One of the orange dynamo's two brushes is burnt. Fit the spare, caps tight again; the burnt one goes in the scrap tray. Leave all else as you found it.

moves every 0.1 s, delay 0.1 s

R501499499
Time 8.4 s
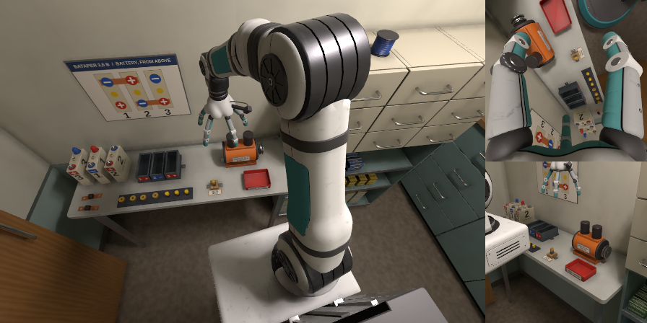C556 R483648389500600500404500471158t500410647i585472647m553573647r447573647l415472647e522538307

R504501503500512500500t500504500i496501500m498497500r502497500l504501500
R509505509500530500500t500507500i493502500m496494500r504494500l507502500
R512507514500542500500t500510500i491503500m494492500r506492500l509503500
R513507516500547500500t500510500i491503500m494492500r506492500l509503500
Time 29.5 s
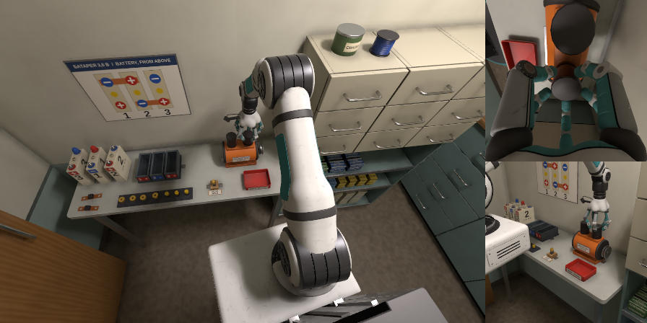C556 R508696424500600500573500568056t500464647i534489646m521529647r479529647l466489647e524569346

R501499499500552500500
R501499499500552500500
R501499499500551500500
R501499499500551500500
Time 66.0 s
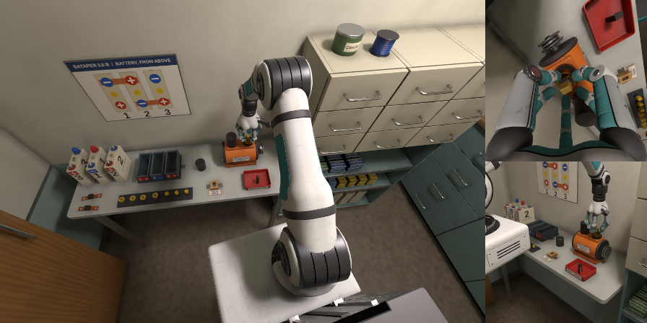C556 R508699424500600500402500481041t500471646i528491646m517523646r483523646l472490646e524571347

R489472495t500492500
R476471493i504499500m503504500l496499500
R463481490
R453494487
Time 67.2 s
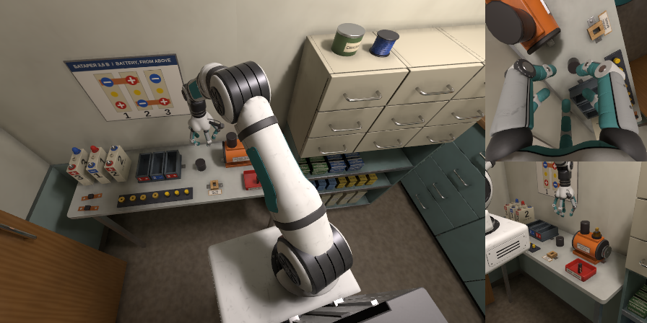C556 R456689410501600500402501481061t500461646i537488647m523531647r477531647l463488647e501569337

R477541493
R489548496
R497550498
R500547499
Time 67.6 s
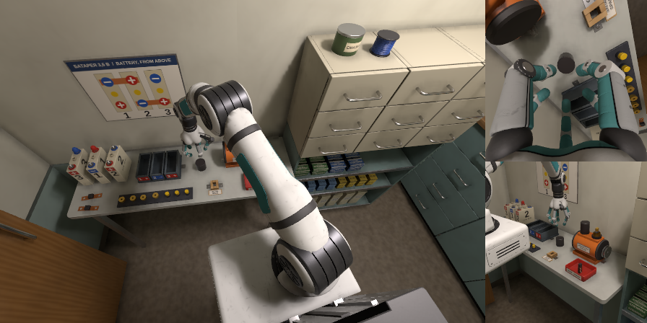C556 R447708408501600499402501481061t500461646i537488647m523531647r477531647l463488647e493582340

R501537499
R502525499
R502511499
R502502499
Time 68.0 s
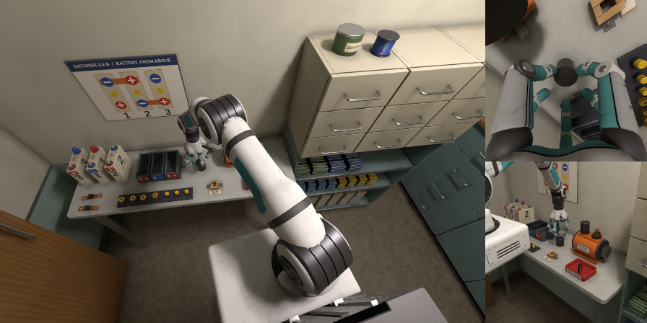C556 R447723407501600500402501481061t500461646i537488647m523531647r477531647l463488647e491594343

hold
hold
hold
R501506500
R500513501
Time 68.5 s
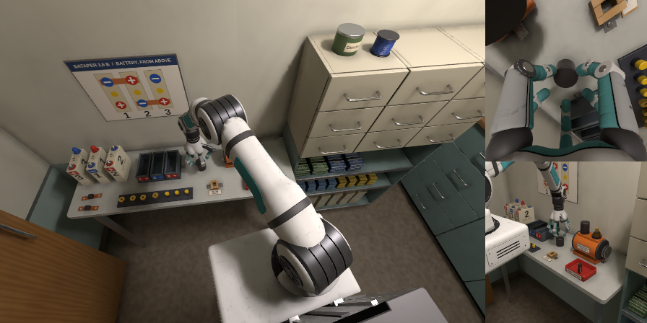C556 R447724408500600500402500481061t500461646i537488647m523531647r477531647l463488647e490594344

R500518501
R501518500
R502514499
R502508499
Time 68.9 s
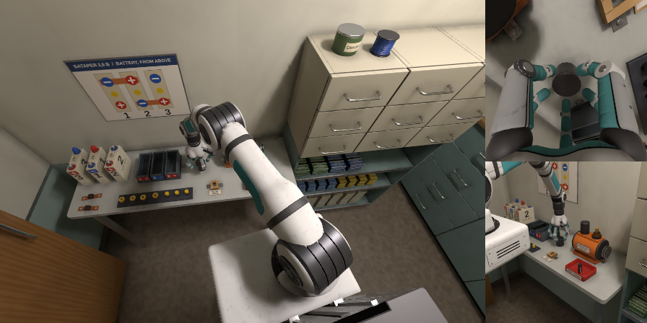C556 R446732408501600500402501481061t500461646i537488647m523531647r477531647l463488647e490601345

R501503499
hold
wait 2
Rt500503500i497501500m498497500r502497500l503501500
Rt500504500i495501500m497496500r503496500l505502500
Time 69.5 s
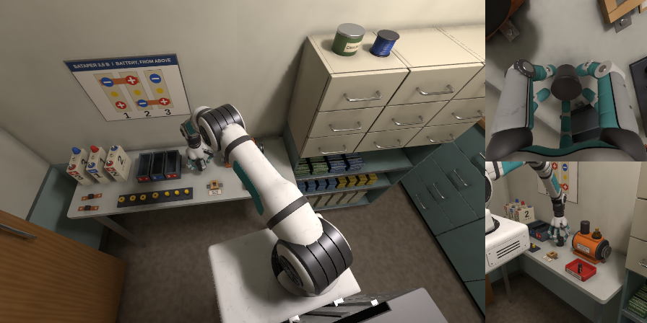C556 R446734408500600500402500481061t500461646i537488647m523531647r477531647l463488647e489602345

Rt500504500m497496500r503496500
Rt500504500i495501500m497496500r503496500l505501500
Rt500504500i495502500m497496500r503496500l505501500
Rt500504500i495502500m497496500r503496500l505501500
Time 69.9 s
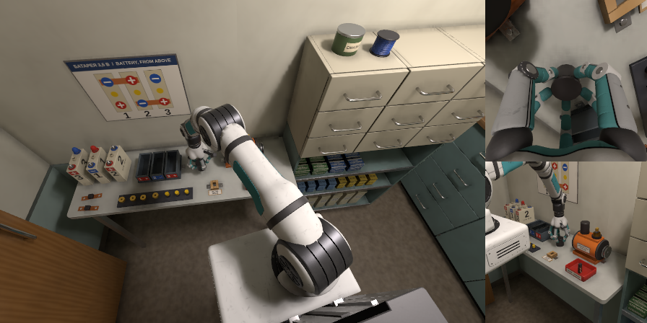C556 R446734408500600500402500481050t500467646i532489647m519527647r481527647l468490647e489602345

Rt500501500i498501499m499498499r501498499l501501499
Rt500503498i494502497m496494497r504494497l506502497
Rt500507497i489503495m493491495r507491495l510504495
Rt500509497i488504495m492489495r508490495l512504495
R501493500t500508497m493490495
R501483499
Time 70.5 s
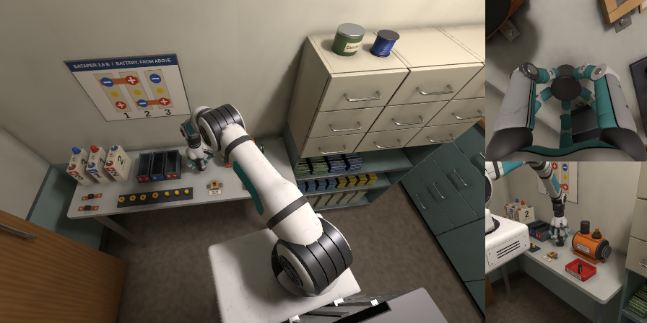C556 R447733408501600500402500481047t500468646i530490646m518525646r482525646l470490646e489602345

R501469499500495501500r507490495
R501456499500487500500
R502447500500482500500
R501444499500480500500
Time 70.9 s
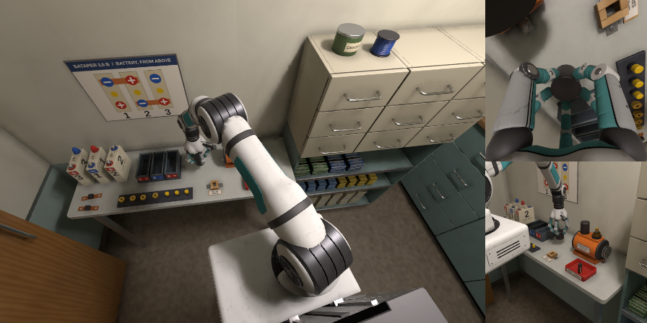C556 R446718408500600500405500468046t500468646i530490646m518525646r482525646l470490646e491593343

R502444500500479500500
R503444500500479500500
R511447502499479500500
R522451504499479500500
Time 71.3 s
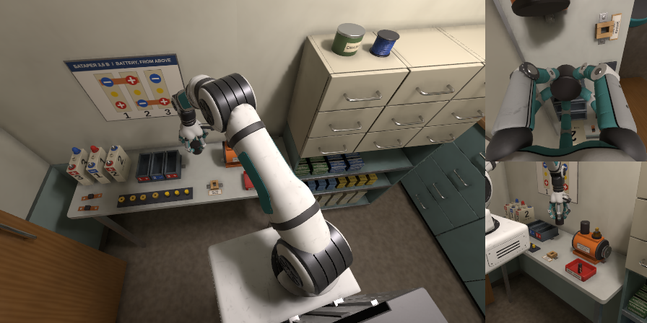C556 R447694408500600501420500440046t500468646i530490646m518525646r482525646l470490646e495576338

R535462508500480500500
R545476510500480500500
R552488512500479500500
R554495513500479499500
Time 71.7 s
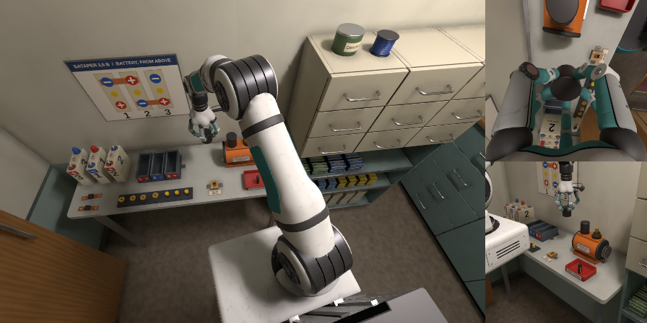C556 R463680412499600500443500418046t500468646i530490646m518525646r482525646l470490646e504565335

R555498513500479499500
R555499513500479500500
R555499512500480500500
R555499512500480500500
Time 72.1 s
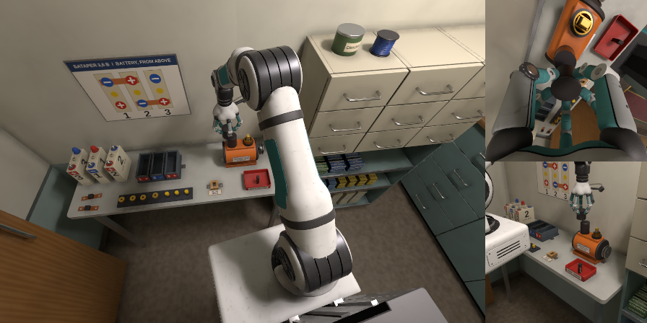C556 R487680418500600500472500404046t500468646i530490646m518525646r482525646l470490646e515562337

R550505511500481500500
R543515510501485500500
R529522507501490499500
R513524502
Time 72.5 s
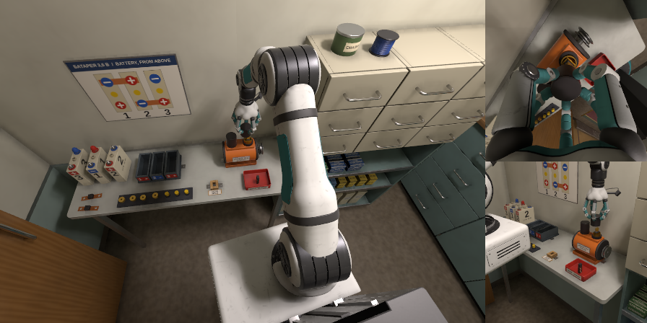C556 R507684423499600500496500400046t500468646i530490646m518525646r482525646l470490646e524562340

R502518499
R500507498500500500500
hold
hold
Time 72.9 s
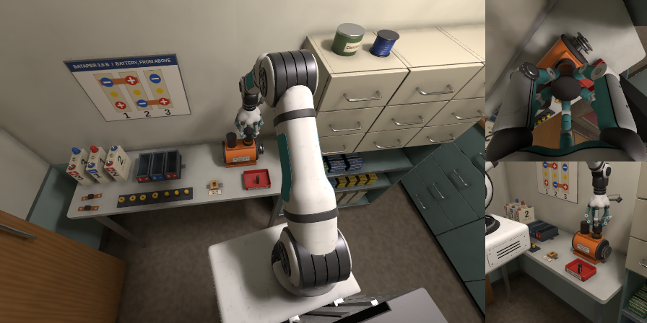C556 R509691424500600500499500400046t500468646i530490646m518525646r482525646l470490646e525566343

R500503500
R500508500500501500500
R500509499
R500506499
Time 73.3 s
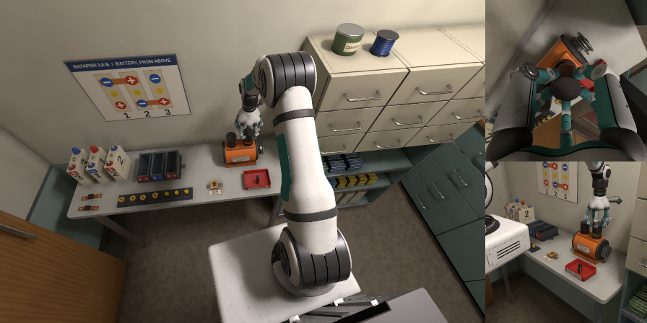C556 R508693424500600500498500400046t500468646i530490646m518525646r482525646l470490646e524567344

R500505499
R501505499
hold
R501500499
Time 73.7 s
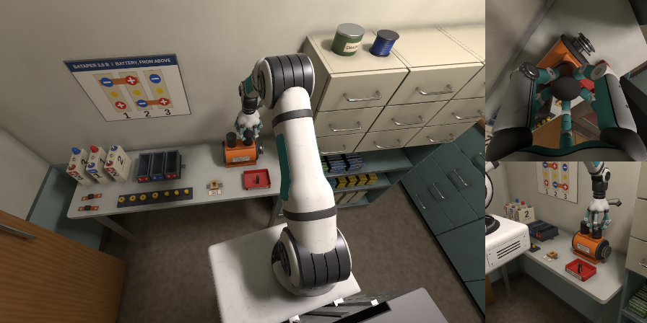C556 R508696424500600500498500400046t500468646i530490646m518525646r482525646l470490646e524569345

hold
hold
R501500499500508500500
R501500499500518500500
R501500499500532500500t500508497i488503496r506490496
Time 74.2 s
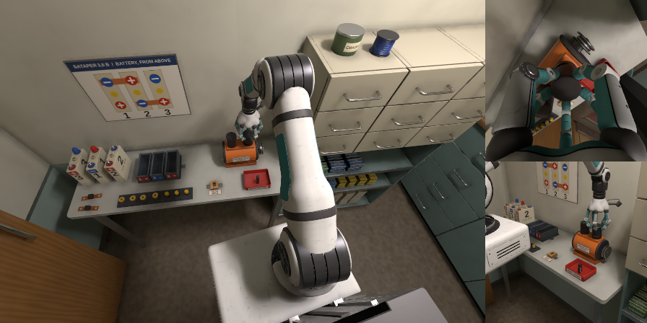C556 R508696424500600500489500401046t500468646i530490646m518525646r482525646l470490646e524569345

R501500499500544500500
R501500500500549500500
R501500500500551500500
R501500500500551500500
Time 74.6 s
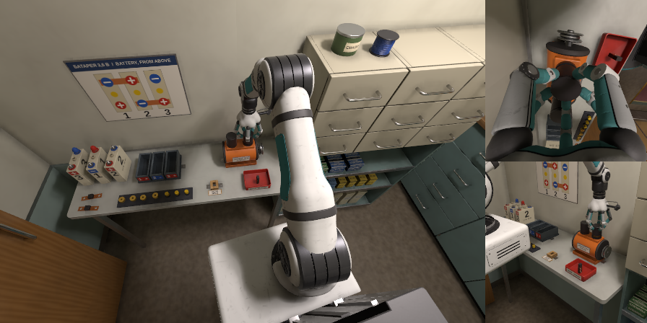C556 R508696424500600500431500428046t500468646i530490646m518525646r482525646l470490646e524569346

R501500500500551500500
R501500500500551500500
R501500500500551501500
R501500500500551501500
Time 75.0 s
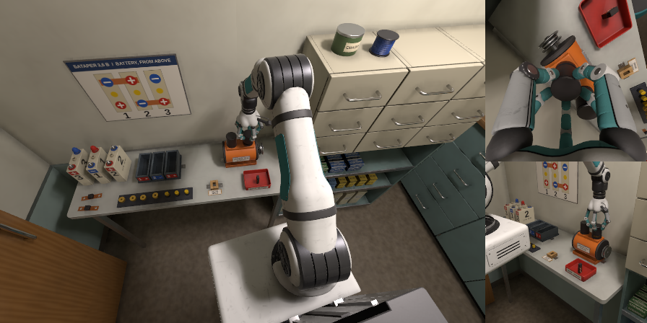C556 R508696424500600500400500497046t500468646i530489646m518525646r482525646l470490646e524570346

R501500500500552500500
R501500500500551500500
R502500500500551500500
R502500500500551500500
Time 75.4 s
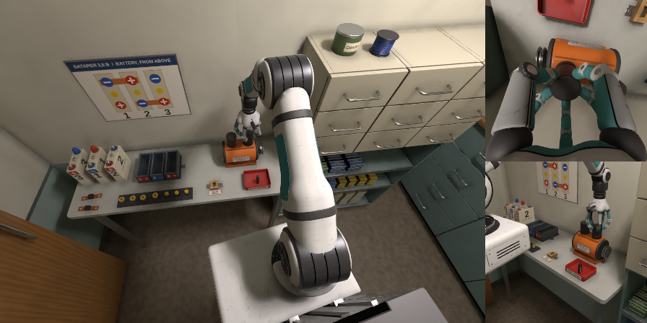C556 R508696424500600500427500568046t500468646i530489646m518525646r482525646l470490646e524570346

R502500500500551500500
R502500499500551500500
R502500499500551500500i489505495m493492496r505490496
R502500499501551500500
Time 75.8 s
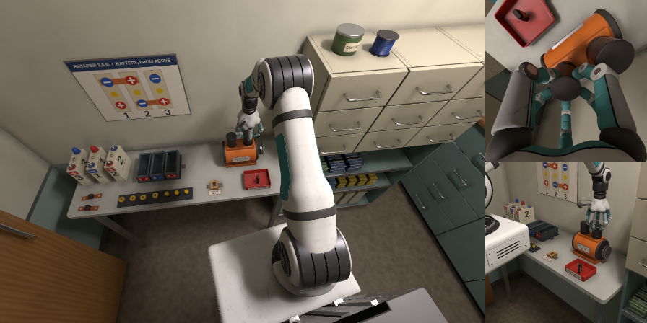C556 R508696424500600499496501600046t500468646i530489646m518525646r482525646l470490646e524570346

R502500499501551500500
R502500499500551500500
R502500499500551500500
R502500499500551500500
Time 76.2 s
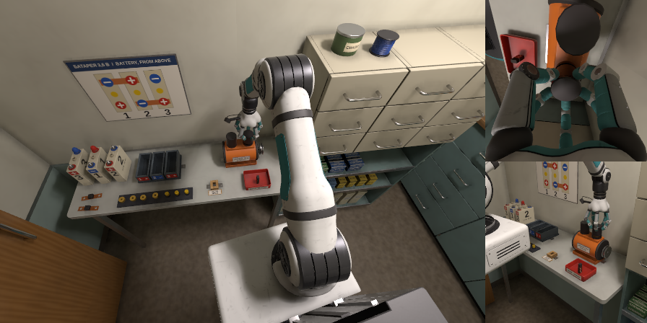C556 R509696424500600500567500574046t500468646i530490646m518525646r482525646l470490646e524570346

R502500499500551500500
R501500499500551500500
R501500499500551500500
R501500499500551500500
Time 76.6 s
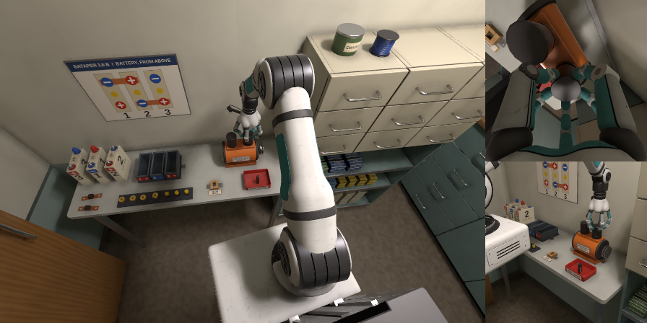C556 R508696424500600500600500505046t500468646i530490646m518525646r481525646l470490646e524570346

R501500499501551500500
R501500499501551500500
R501500499500551500500
R501500499500545500500
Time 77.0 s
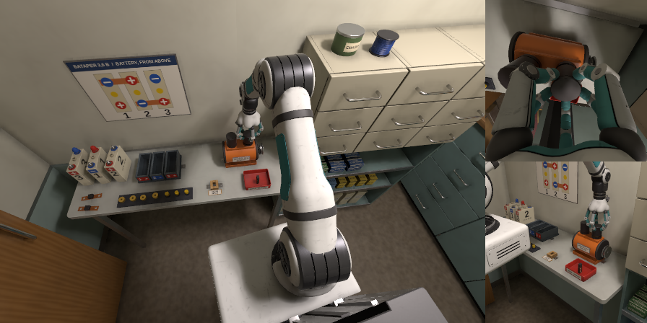C556 R508696424500600500575501434046t500468646i530490646m518525646r481525646l470490646e524569346

R501500499500533500500
R501500499500520500500i489503496m494491496r507490495
R501500499500509500500
hold
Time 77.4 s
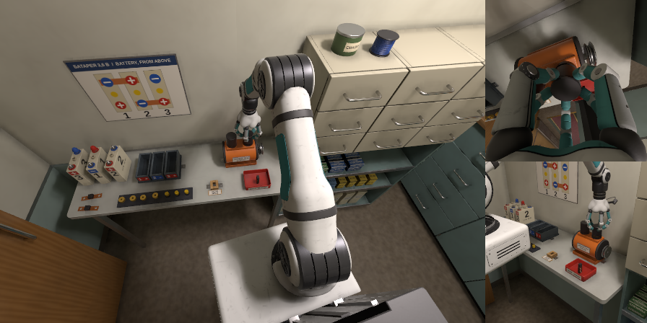C556 R508696424500600500540500408046t500468646i530490646m518525646r482525646l470490646e524569346

hold
R501500499500498500500t500507498i491503497m495493497r505492497l509503497
R501500499500497500500t500503499i496501499m498497499r502497499l504501499
R501500499500497500500t500499500i500499500m501500500r500501500l499500500
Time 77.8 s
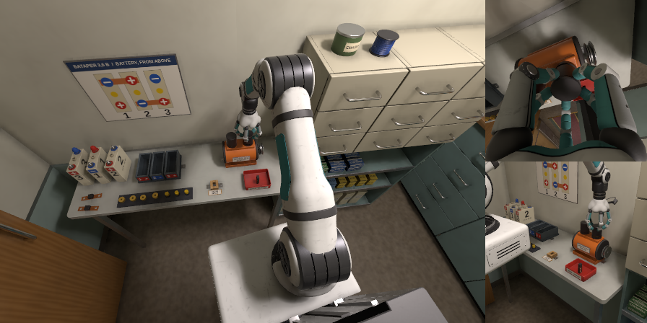C556 R508696424500600500540500408047t500468646i530490646m518525646r481525646l470490646e524569346

R501500499500497500500m501500500
R501500499500495500500t500499500i501500500m501501500r500501500
R501499499500490500500t500499500i501500500r500501500l499500500
R501499500500474500500t500498500i502499500m501501500r499501500l498500500
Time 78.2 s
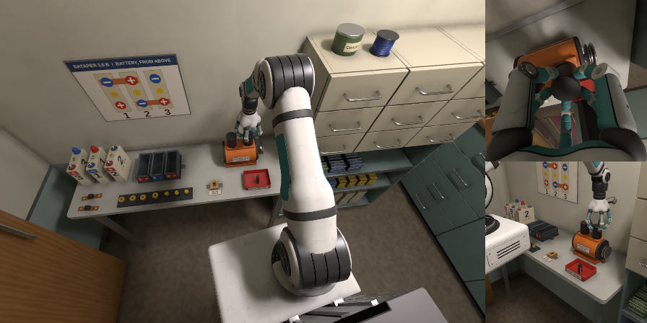C556 R508696424500600500545500411050t500466646i531489646m519526646r481526647l468489646e524569346

R501498500500457500500
R501498499500450500500
R501498500500449500500t500501500m501501500r499501500
R501498500500448500500t500501500i501500500m501502500r499502500
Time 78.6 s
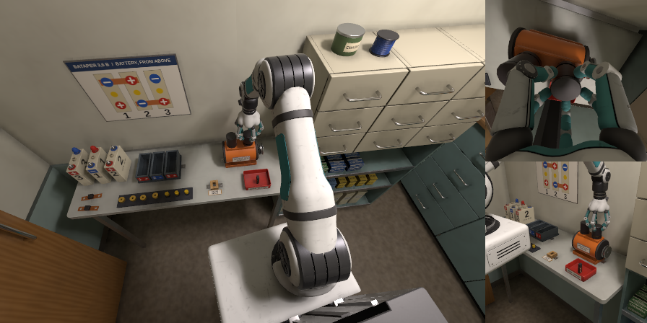C556 R508696424500600500589500455053t500464646i533488646m520527646r480527647l467489646e524569346

R501499499500448500500t500499500l499500500
R500499499500449501500m501501500
R500499499500449501500
R501499499500449500500
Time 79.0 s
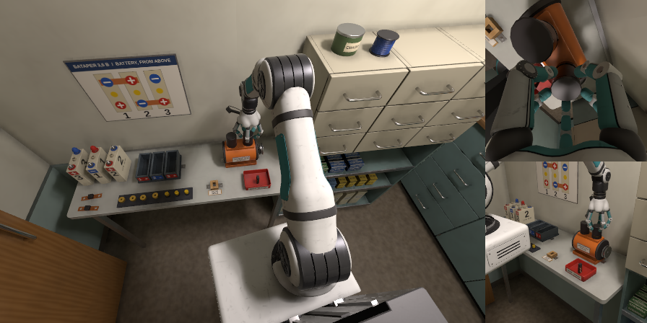C556 R508696424499600500595501532056t500464646i534488646m521529647r479529647l466489646e524569346

R501499499500448500500i501500500
R501499500500448500500
R501499499500449500500
R501499499500449500500
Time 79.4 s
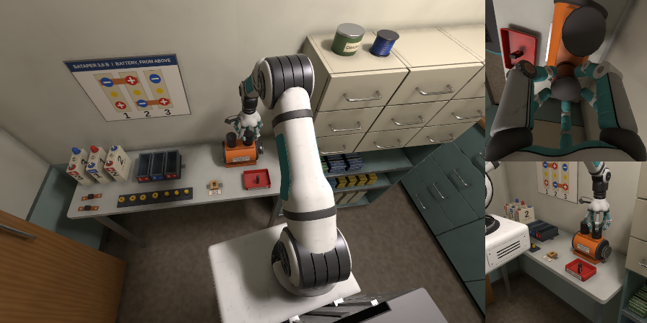C556 R508696424500600500544500590056t500464646i534488647m521529647r479529647l466489646e524570346

R501499499500449500500
R501499499500449501500
R501499499500448501500
R501499499500448500500
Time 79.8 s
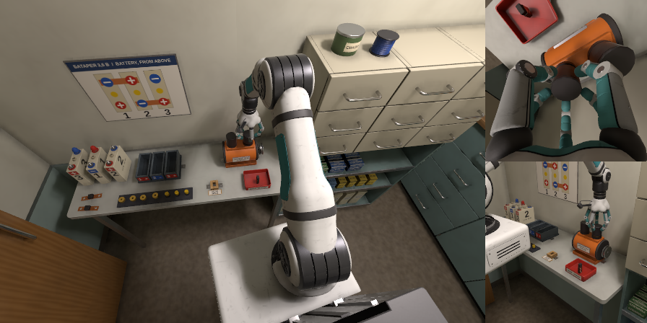C556 R508696424500600499468500595056t500464646i535488647m521529647r479529647l466489646e524569346

R501499499500449500500
R500499499500449500500
R501499499501449500500
R501499499501449500500
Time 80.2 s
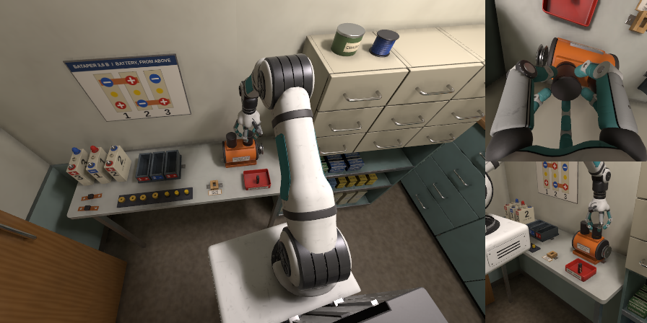C556 R508696424500600500410500544056t500464646i535488647m521529647r479529647l466489646e524570346

R501499500500448500500
R501499500500448500500
R501499499500449500500
R501499499500449500500
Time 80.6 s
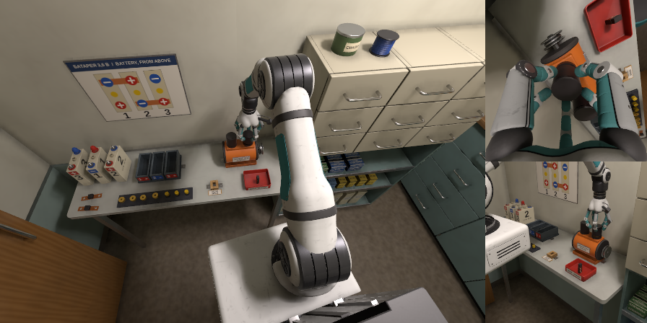C556 R508696424500600500405500467056t500464646i535488647m521529647r479529647l466489646e524569346

R500499499500449500500
R501499499500449500500
R501499499500448500500
R501499499500454501500
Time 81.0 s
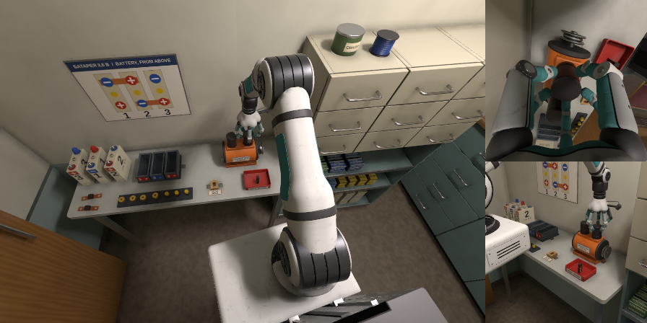C556 R508696424500600500456500410056t500464646i535488647m521529647r479529647l466489646e524569346

R501499499500467501500
R501499499501480500500
hold
hold
